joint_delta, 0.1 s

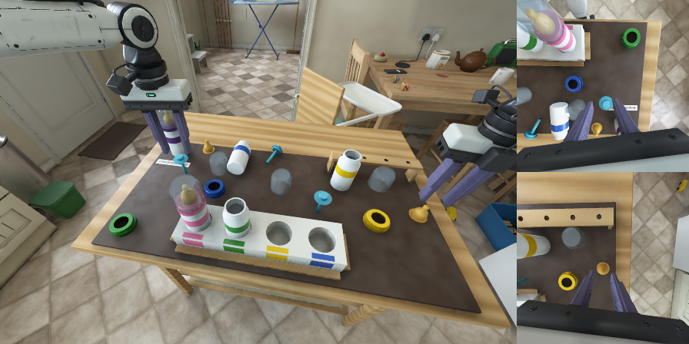R joints 109 73 -105 103 -84 92 -131, 427 -399 948, 0 0 -100, -33 -95 0, 36. L joints 114 29 -117 72 115 -83 37, 558 212 980, -1 0 -100, 0 100 0, 45. Torso joints 339. Base. Head 0 46. Camera 151 0 1309, 70 0 -72, 0 -100 0

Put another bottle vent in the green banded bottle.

L497502498501494508508497 B500500500
